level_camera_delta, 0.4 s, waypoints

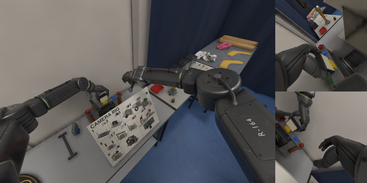R -54 449 533, 4 93 36, -74 -21 63, 40, tips 13 13 105, 20 66 105, 5 66 106, -8 34 56, -18 33 50. L -237 561 521, -2 100 3, -73 1 -69, 55, tips 13 -4 104, 20 -71 105, 5 -71 105, -8 -35 47, -18 -34 44. Base. Camera 1553, 0 70 72, 100 0 0

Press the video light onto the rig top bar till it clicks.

R500500500t500500500i501500500m500500500r500500500l500500500 L500505500500500500485t502476497i499514498m500510498r500500500l500500500 B500500500
